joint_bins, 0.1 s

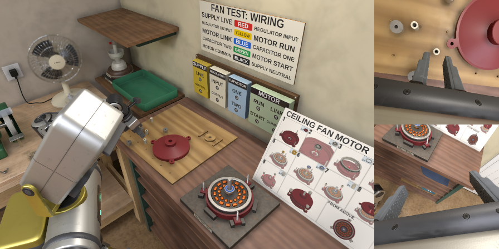R joints 102 114 -50 144 -52 68 -26, 269 -259 263, 66 46 -59, 74 -52 42, 110. L joints 100 126 -87 136 -98 84 34, 243 479 73, 34 16 -93, 43 -91 0, 24. Torso joints 359. Base. Camera 267 -515 831, 15 78 -60, 97 -24 -7

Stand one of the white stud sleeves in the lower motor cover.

128 128 128 128 128 128 128 255 127 128 126 127 126 126 128 56 128 128 128 128
